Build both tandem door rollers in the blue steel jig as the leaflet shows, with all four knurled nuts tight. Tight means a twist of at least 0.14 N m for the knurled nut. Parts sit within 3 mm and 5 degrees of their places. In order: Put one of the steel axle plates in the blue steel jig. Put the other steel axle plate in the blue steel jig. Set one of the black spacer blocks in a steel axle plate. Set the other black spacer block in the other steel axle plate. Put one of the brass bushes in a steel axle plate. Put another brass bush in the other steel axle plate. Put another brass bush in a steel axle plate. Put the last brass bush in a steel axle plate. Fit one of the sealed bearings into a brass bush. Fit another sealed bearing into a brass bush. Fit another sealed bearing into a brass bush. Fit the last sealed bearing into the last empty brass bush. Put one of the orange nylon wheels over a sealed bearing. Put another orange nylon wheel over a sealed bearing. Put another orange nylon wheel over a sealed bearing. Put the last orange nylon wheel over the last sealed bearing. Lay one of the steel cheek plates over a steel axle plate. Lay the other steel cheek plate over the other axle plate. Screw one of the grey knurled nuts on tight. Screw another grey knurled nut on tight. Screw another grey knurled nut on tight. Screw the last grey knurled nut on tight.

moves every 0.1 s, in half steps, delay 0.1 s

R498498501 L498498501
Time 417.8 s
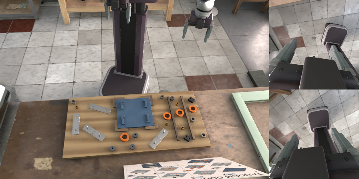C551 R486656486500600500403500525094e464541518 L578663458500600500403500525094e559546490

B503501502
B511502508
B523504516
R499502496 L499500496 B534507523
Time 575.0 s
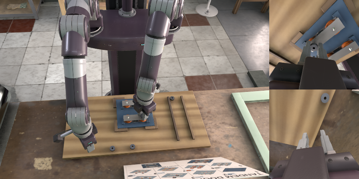C551 R460704339500600500556500417035e457604394 L515710378500600499445500584021e527594413

L501498504500616500500
L501498504500616500500
L501498502500616500500
L501498502500616500500
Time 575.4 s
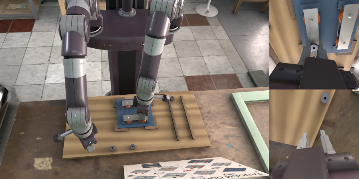C551 R460704339500600500556500417035e457604394 L515710378500600500529500596021e527594413

L501498502500616500500
L501498502500616500500
L501498502500616500500
L501498502500600500510
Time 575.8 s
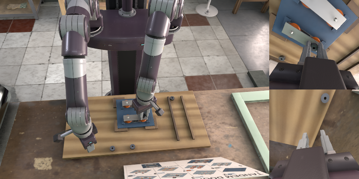C551 R460704339500600500556500417035e457604394 L515710378500600500592500539021e527594413

L500498502500520500507
L500498502500432502500
L501500502500390502500
L501500502500384500500
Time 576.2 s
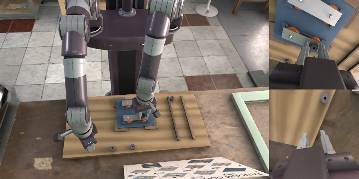C551 R460704339500600500556500417035e457604394 L515710378500600500590500544028e527594413

L501498502500384500500
L500498500498384500500
L500498502500384500500
L500498502500384500500
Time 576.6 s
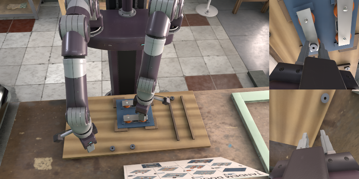C551 R460704339500600500556500417035e457604394 L515711378500600500524500597028e527594413

L502498500500384500500
L501498502500384500500
L501498502500384500500
L500498502500384500500
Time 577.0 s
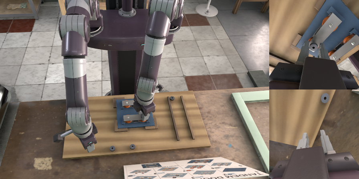C551 R460704339500600500556500417035e457604394 L515710378500600500441500581028e527594413

L500498502500384500500
L501498502500384500500
L501498502500384500500
L501498502500384500500
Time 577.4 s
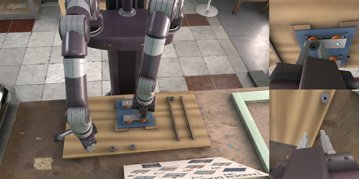C551 R460704339500600500556500417035e457604394 L515710378500600500400500506028e527594413

L501498502500384500500
L500500502498384500500
L500500502498384500500
L501498502500384502500
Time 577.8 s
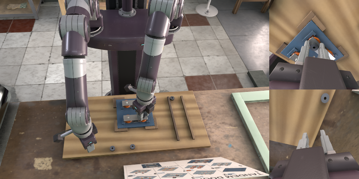C551 R460704339500600500556500417035e457604394 L515711378500600500431500427028e527594413

L502496500500384502500
L501498502500384500500
L500498502500384500500
L500498502498384500500
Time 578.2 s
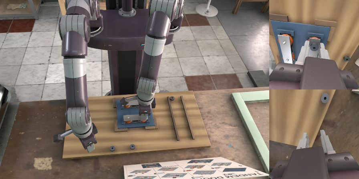C551 R460704339500600500556500417035e457604394 L515710378500600500512500401028e527594413

Re500506498 L500498502498384500500e497498493
L501498502500392500500
L501500502500434500500
L502500500500476500500
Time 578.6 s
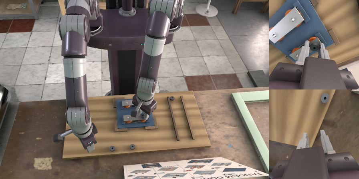C551 R460704339500600500556500417035e457604394 L515710378500600500580500440028e527593412

L500498502
hold
L501498502498510500486
L501498502500550500500
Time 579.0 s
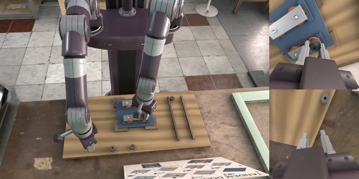C551 R460704339500600500556500417035e457604394 L515711378500600500582500443028e527593412

L501498502500592500500
L500498502500612500500
L500498502500616500500
L500498502500616500492
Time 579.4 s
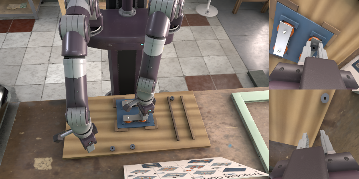C551 R460704339500600500556500417035e457604394 L515711378500600500528500404020e527593412

L499498504500616500500
L501498504502616500500
L501498504502616500500
L501498504502616500500
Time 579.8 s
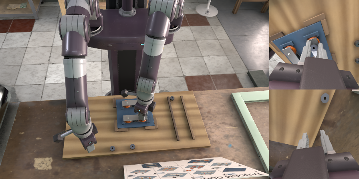C551 R460704339500600500556500417035e457604394 L515711377500600500444500417020e527593412

L501498504502616500500
L501498504502616500500
L501498504500616500500
L501498504500616500500
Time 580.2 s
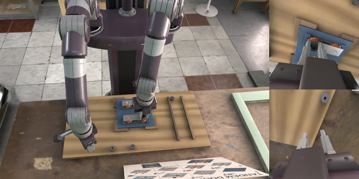C551 R460704339500600500556500417035e457604394 L515711377500600500401500490020e527593412

L501498504502616500500
L501498504502616499500
L503498505500616500500
L503498505500616500500
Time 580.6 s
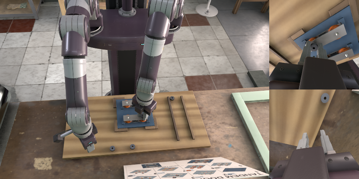C551 R460704339500600500556500417035e457604394 L515711377500600500428500570020e527594412

L501498504500616500500
L501498504500616500500
L501498504502616500500
L501498504502616500500
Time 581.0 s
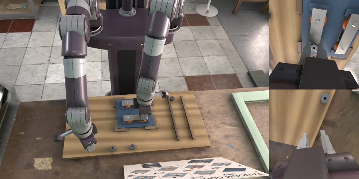C551 R460704339500600500556500417035e457604394 L515711378500600499508501600020e527593413

L501498502500616500500
L501498502500616500500
L501498502500616500500
L501498502500616500500
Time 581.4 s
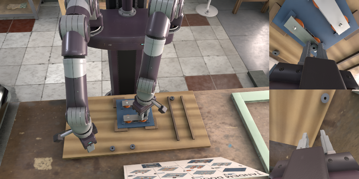C551 R460704339500600500556500417035e457604394 L515711378500600500582500558020e527594412

L501498502500600500510
L500498502500518500508
L500498502500432500500
L501498502498392500500
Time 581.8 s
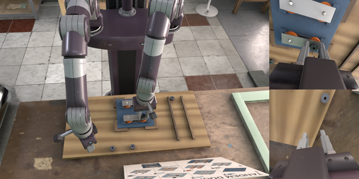C551 R460704339500600500556500417035e457604394 L515711378500600500597500524028e527594412

L501498502498384500500
L500498502500382500500
L500498502500382500500
L502500500500384500500
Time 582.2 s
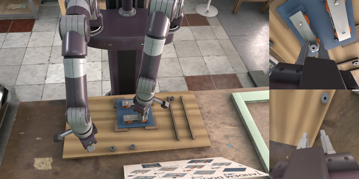C551 R460704339500600500556500417035e457604394 L515711378500600500544500590028e527594413

L501500502500386500500
L501498502500384500500
L500498502500384500500
L501498502500384500500
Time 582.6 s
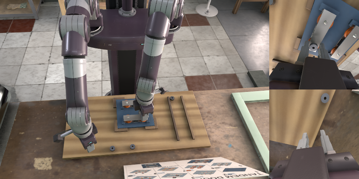C551 R460704339500600500556500417035e457604394 L515711378500600500460500591028e527594412

L501498502500384500500
L501498502498384500500
L500498502498384500500
L500498502500384500500
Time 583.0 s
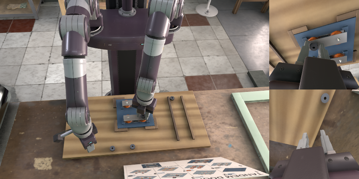C551 R460704339500600500556500417035e457604394 L515711378500600500404500528028e527594413

L501498502500384502500
L501500502500384502500
L501498502500384500500
L501498502500384500500
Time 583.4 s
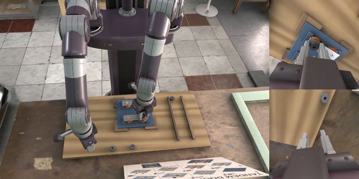C551 R460704339500600500556500417035e457604394 L515711378500600500417500444028e527594413

L500498502498384500500
L500498502500384500500
L500498502500384500500
L501500502498384500500
